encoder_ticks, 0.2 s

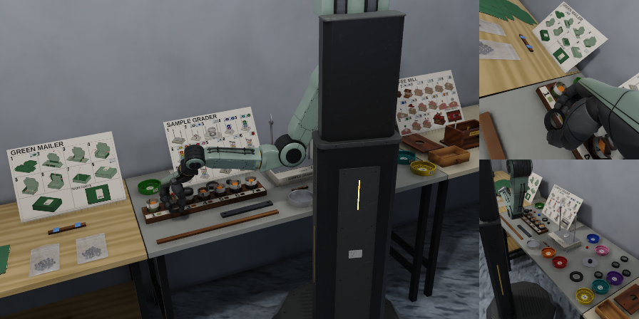R joints -98 22 79 -30 -78 54, 78 625 76, 0 0 -100, 71 71 0, 47, tips 20 22 149, 31 88 150, 8 88 150, -13 50 68. Torso joints 667. Base. Camera -1434 398 957, 91 -2 -42, -5 -100 -6
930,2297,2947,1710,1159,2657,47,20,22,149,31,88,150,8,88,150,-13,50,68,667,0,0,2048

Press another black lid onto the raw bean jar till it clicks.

964,2365,2877,1714,1165,2649,32,21,38,146,30,80,149,8,81,148,-13,50,68,667,0,0,2048
